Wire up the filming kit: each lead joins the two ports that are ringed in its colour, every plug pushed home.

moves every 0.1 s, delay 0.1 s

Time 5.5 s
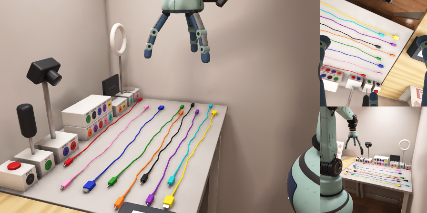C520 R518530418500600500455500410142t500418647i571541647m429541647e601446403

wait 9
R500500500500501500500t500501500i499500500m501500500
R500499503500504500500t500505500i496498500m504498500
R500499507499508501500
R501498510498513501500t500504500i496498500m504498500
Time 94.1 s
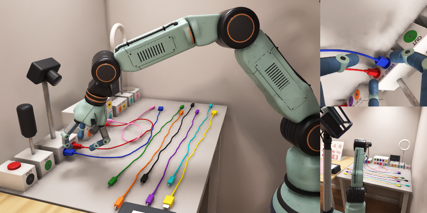C520 R446599433461592506409461516056t500466636i532518640m468518640e553519439

R520499485500484502500t500499502i497498494m503498494
R520498485500484502500t500495505i497498495m504498495
R520498485500484501500i496498498m504498498
R520499485499483501500t500497503i496498499m504498499
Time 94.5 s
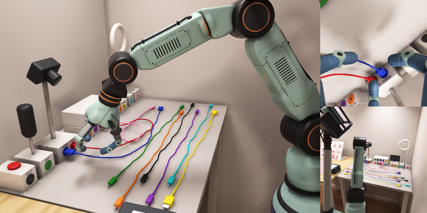C520 R455598426458591498410458494052t500462639i528516633m472516633e562513439

R520500485499483501500i496498500m504497500
R520500486499484502500i495497500m504497500
R520500485499484502500i495497500m504497500
R520501485499484501500i495497500m505497500
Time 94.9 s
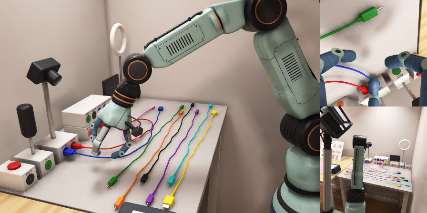C520 R464598419457589486415455473046t500461641i523513633m477513633e569509441

R519501485499484501500i495497500m505498500
R519500485499484501500i495497500m505498500
R520500485499483501500i495497500m505497500
R520500485499483501500i495497500m504497500
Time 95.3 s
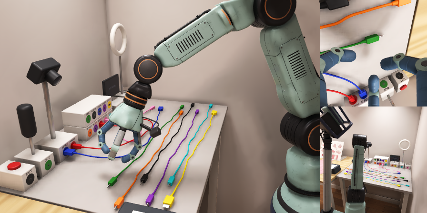C520 R472598412460588475425453454037t500461641i517510633m483510633e575506441

R519501485499484501500i495497500m504497500
R519501485498484501500i495497500m505497500
R520501485498483501500i495497500m505497500
R520502485498483501500i495497500m505497500
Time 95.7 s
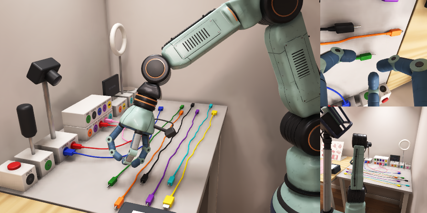C520 R481599406465587464439450438028t500461641i511507633m488507633e579504442

R519503485499483501500i495497499m505497499
R518505485498484501500i495497499m505497499
R519505485498484501500i496498500m505497500
R519505486498484500500t500507498i497498498m503499498
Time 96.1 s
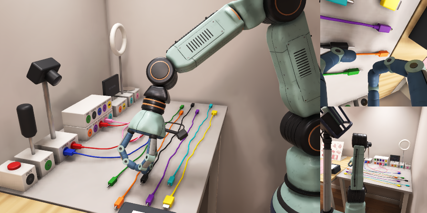C520 R490600399474585455457448426020t500461641i506503633m493504633e580504442

R518505486498484500500t500519488i487493489m512494489
R514505489499487500500t500509492i497499499m503499499
R509503493499492500500t500504495
R504501496499496500500t500508500
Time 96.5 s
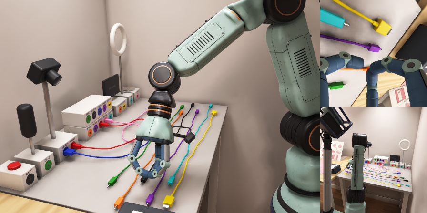C520 R497602393483584449473446420009t500474632i506500633m494501632e580504442

Rt500498500i498501499
R500500500t500498500
Rt500507500
Rt500498500
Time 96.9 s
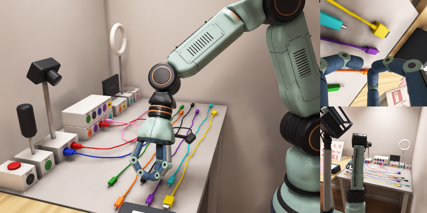C520 R498602393484584448475446420010t500474633i506502634m494502634e580504442

hold
Rt500505500
Rt500507500m502500499
Rt500497500
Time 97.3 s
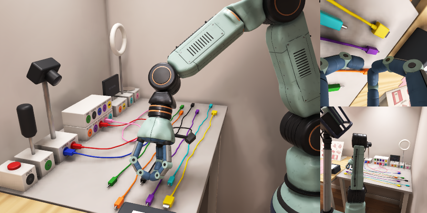C520 R498602393484584448475446420008t500478633i507502634m494502634e580504442

Rt500504500
Rt500508500
Rt500508499
Rt500507499i498500499
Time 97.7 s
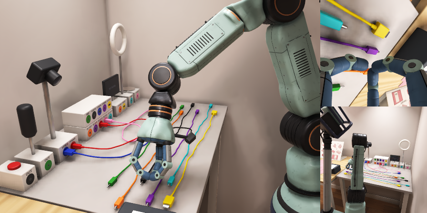C520 R498602393484584448475446420003t500484633i507502634m494502634e580504442

Rt500506500
Rt500505500
Rt500505500
Rt500506500
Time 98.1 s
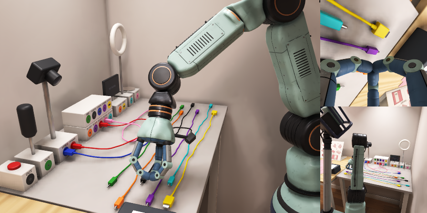C520 R498602393484584448475446420000t500490633i507502634m494503634e580504442

Rt500502499i498500498m501499498
Rt500503497i495497496m505497496
hold
Rt500503498
hold
Ri503502506m497501506
hold
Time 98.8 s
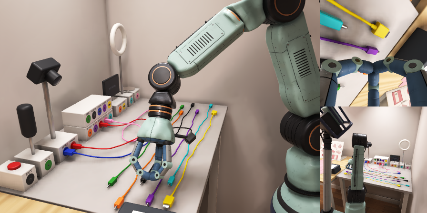C520 R498602393484584448475446420000t500492633i507503634m494503633e580504442

Ri503502506m497502506
Ri503503506m496502506
Ri504503506m496502506
Ri504503505m495503505
Rm497502503
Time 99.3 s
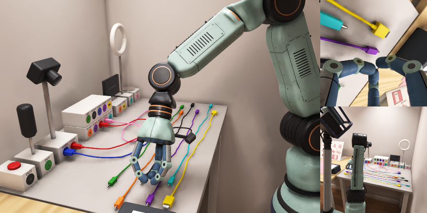C520 R498602393484584448475446420006t500494631i512507644m488507643e580504442

hold
hold
hold
hold
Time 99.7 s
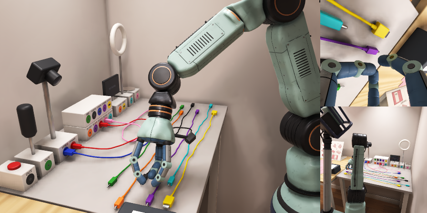C520 R498602393484584448475446420010t500495631i515508646m485508646e580504442

hold
R501506499
R502513498
R502520497
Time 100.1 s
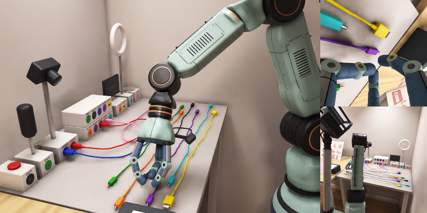C520 R498603393484584448475446420010t500495631i515508646m485508646e579504442

R502522496
R500517496
R499509496
hold
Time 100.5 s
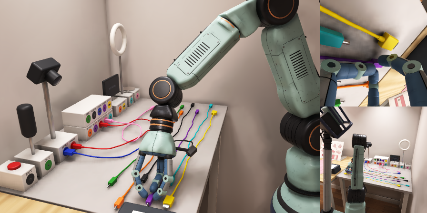C520 R498611391484584448475446420010t500495631i515509646m485508646e575506441

hold
hold
hold
Ri483490492m517490492
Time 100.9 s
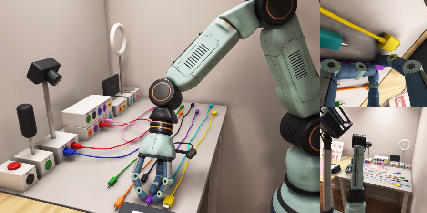C520 R498612391484584448475446420010t500495631i515509646m485508646e575506441

hold
Ri482490490m517490491
Ri480490487m520491488
hold
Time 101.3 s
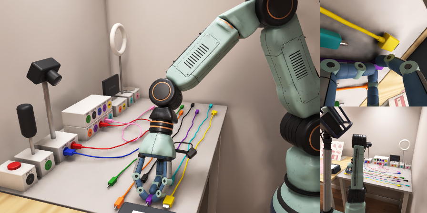C520 R498612390484584448475446420005t500494631i512505646m488505646e575506441

Rm519492488
Ri480492487
hold
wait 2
R501496501500504500500
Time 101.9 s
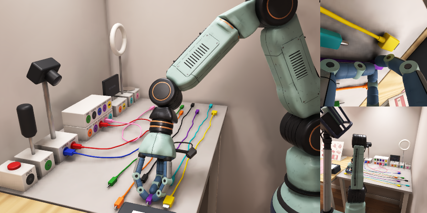C520 R498612391484584448475446420005t500493631i512504645m488504646e575506441

R501490502501509500500
R501483504501513500500
R499479506501517500500
R494481508501519500500
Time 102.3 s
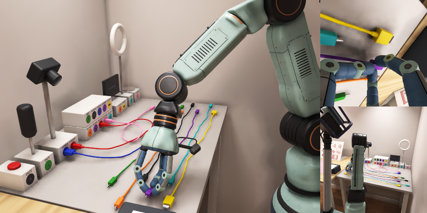C520 R498606392477584452463446424005t500493632i512504645m488504646e580504441

R489485509500519500500
R486489510500519499500
R485491510501519499500
R484492510501519500500
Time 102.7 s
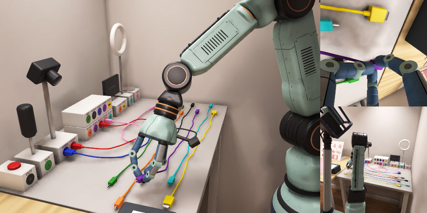C520 R493600396465585461443447437005t500493632i512504645m488504646e586502443

R484492509501519500500
R484492510501519499500
R484493510501519499500
R483492510500520500500
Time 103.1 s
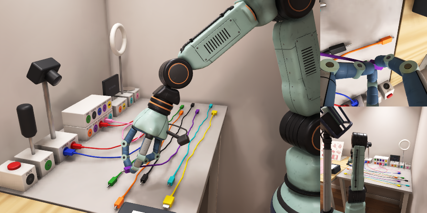C520 R486597401457586473427449455005t500493632i512504645m488504646e586502442

R484492510500520500500
R484491510500519499500
R484492510500519499500
R484493510501519500500
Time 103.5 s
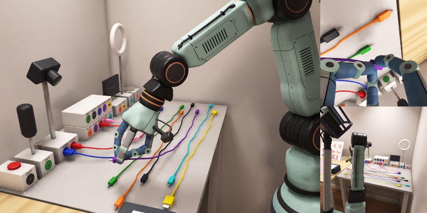C520 R479593405452586486417450477005t500493632i511504645m488504646e584503441

R483492510501520500500
R483491511500520499500
R485492514500519499500
R489494525500515500500
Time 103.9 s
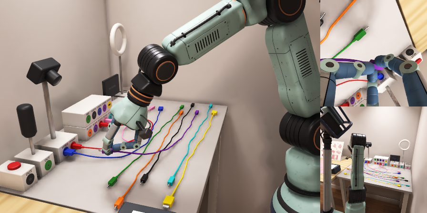C520 R471590410451587501413451502005t500493632i511504645m488504646e579504439

R493496538500511500500
R497497548500507500500
R499499552500505500500
R500503555500504500500
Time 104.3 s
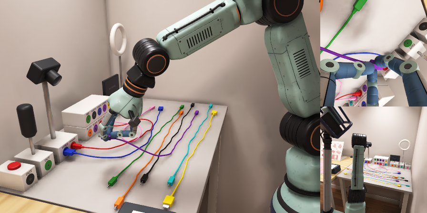C520 R469588428452587508414451515005t500493632i511504645m488504646e578504441

R498507554501504500500
R496512552501504500500
R494517550500504500500
R493519550500504500500
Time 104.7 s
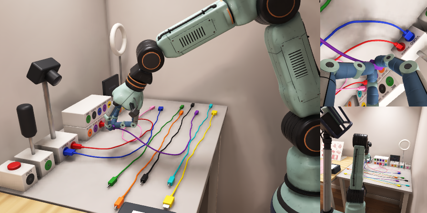C520 R467592451452587511415451520005t500493632i511504645m488504646e578505444

R492520550501504500500
R486519548501504500500
R480516543500504500500
R479513533500503500500
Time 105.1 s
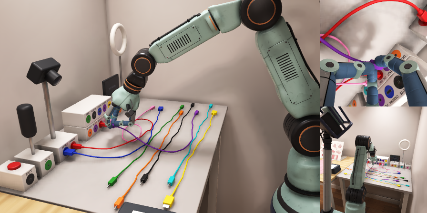C520 R462600472453588513416452525005t500493632i511504645m488504646e571508448

R484508519501502500500
R492503508
hold
hold
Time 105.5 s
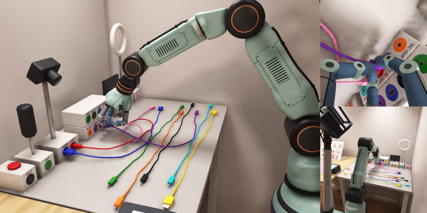C520 R457604480454588515416452527005t500493632i511504645m488504646e563513451

hold
hold
hold
R498502499499500498500
R496505498498500495500
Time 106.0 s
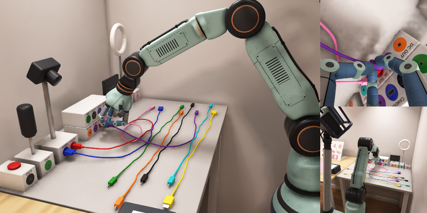C520 R457604480454588515416452526005t500493632i511504645m488504646e563513451

R495507497498500494500
R495506498499501495500
R495504499499501497500
R495503500499500498500
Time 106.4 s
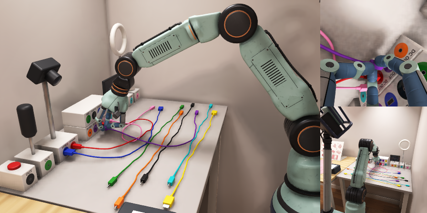C520 R455606479461591513413459528005t500493632i511504645m488504646e558516452

R495501501
R495500502
R495500502
R495500502
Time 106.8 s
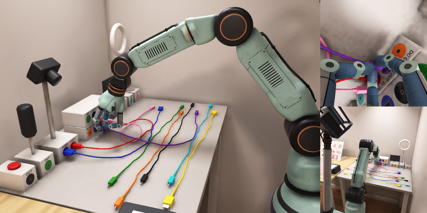C520 R452607479462592512413460528005t500493632i511504645m488504646e556518452

R495499502
R495499502
R495499501
hold
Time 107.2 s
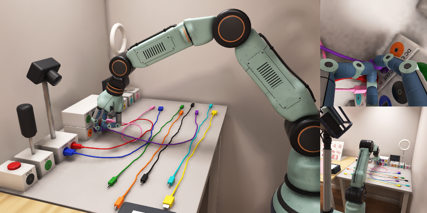C520 R451606479463592512413461528006t500491632i512503645m488503645e554520453

hold
R495500502
R493499502
R492499503m519495489
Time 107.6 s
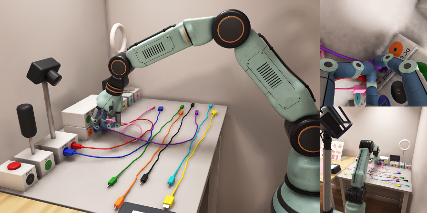C520 R451606479463592512412461528006t500491632i511502645m488502645e554520453

R492500503
hold
hold
R492500503
R491500503
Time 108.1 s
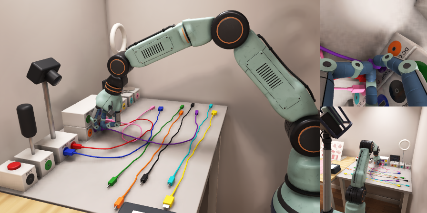C520 R450606480463592512412461528007t500490632i512501645m488501645e553521453

hold
hold
hold
hold
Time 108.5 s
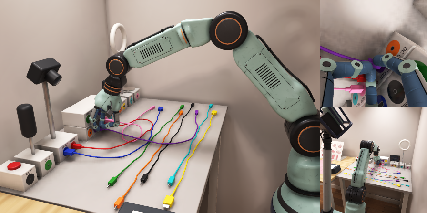C520 R449606480463592512412461528007t500489633i511501645m488501645e553521453

R493499502
hold
R492499502
R493499502
R495500501
R498500500
R501501500
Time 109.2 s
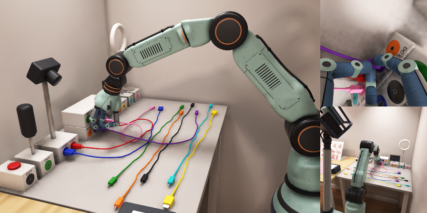C520 R449606480463592512412461528007t500489633i511501645m488501645e552521453

R502501499
R502500499
hold
hold
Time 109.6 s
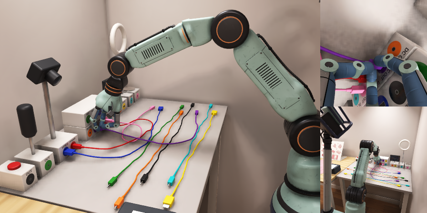C520 R450606480462592512413460528005t500492633i511503645m488503645e554520453

Rt500499500i499501497m500501498
Rt500499500i510506499m490506499
Rt500499500
Ri511506498m490506498
Rt500501500i502502501m499502501
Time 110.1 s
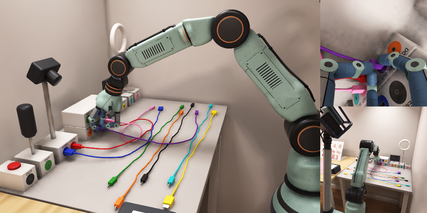C520 R450606480462592512413460528018t500491632i519507644m480507644e554520453

Ri497500502m504500502
Ri494499503m506499503
Ri495499502m505499501
hold
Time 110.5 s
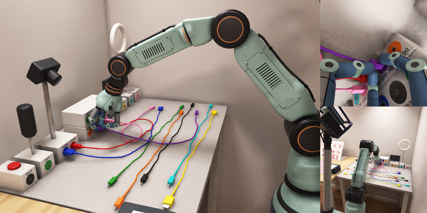C520 R450606480462592512413460528016t500492632i518509646m482509646e554520453

Ri498500501m502500500
hold
hold
R505494499
R510487497
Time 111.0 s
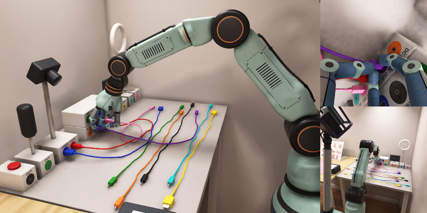C520 R450606480462592512413460528013t500492633i515508647m485508646e554520453

R512483496
R511485496
R507490498
hold
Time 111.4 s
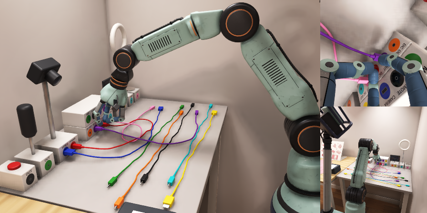C520 R455600478462592512413460528013t500492632i515508647m485508646e559516451

R500500500
hold
R501500500t500488504i489494487m511494488
R505499503500503500500t500473504i488494486m512494487
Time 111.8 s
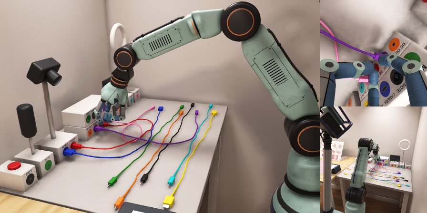C520 R455599478462592512413460528012t500492633i515508647m485508646e560515451

R509499508501506500500i491495488m509495488
R515498513501510501500t500485500
R519497517501513502500
R522496518501514502500t500500497m503500498
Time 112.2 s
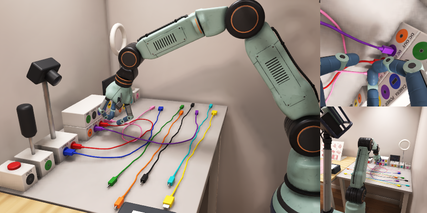C520 R460599482463591517417459538016t500466637i506502634m493502634e563513451

R522497518501514501500t500504496
R521497519501514501500t500505497
R519498520501514501500t500504498
R516499521501514501500
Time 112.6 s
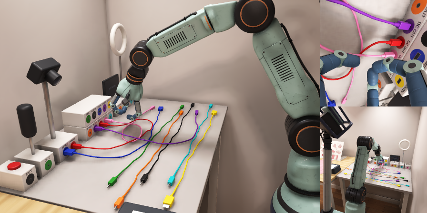C520 R470597491465590526428457554014t500469633i506502634m493502634e569510451

R514499523501514501500
R513499525501515501500t500501500
R512500526502515501500t500499501
R511500526502514501500t500502500i490496492m510496492
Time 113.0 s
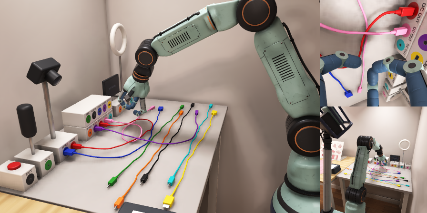C520 R476597501470589534442455567013t500471632i506502634m493502634e571509451

R512500525502514501500t500501500i497500498m503500498
R513500524502514501500i497500499
R514500523502514500500
R516500523502514500500
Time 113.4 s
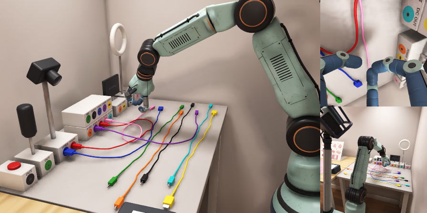C520 R481597512477588542457452577012t500472632i506502634m493502634e570510453

R517500522502514501500
R517500523502515501500
R516501522502514500500t500499501i493497495m507498495
R516502522502514500500t500508496i482491483m518492484
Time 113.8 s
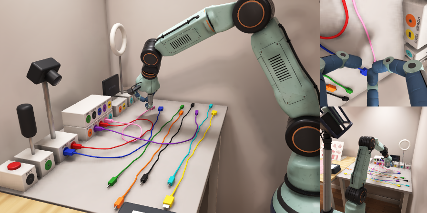C520 R489597522485587548475450583012t500472632i506502634m493502634e570510455

R517503522502514500500t500517490i474486470m526487471
R517505522502514500500t500519488i473487467m527488468
R516507522502514500500t500501504i500507502m501506502
R516508522502514500500t500503505m500508503
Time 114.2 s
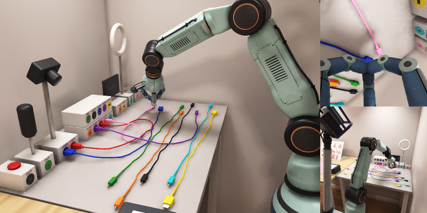C520 R496599532496585552493448585007t500482628i505494629m495494629e568512458

R515507521502514500500t500503505i501508503
R512505516502511500500t500505502
R508503511501507500500t500506500m501501500
R504501505t500506500
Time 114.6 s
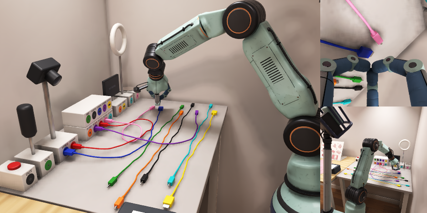C520 R502601540505584554508446584002t500486633i507502633m493502633e565514461

Rt500505500
Rt500506499
Rt500506499
Rt500502498i496498503m504498503
Ri508505508m491505508
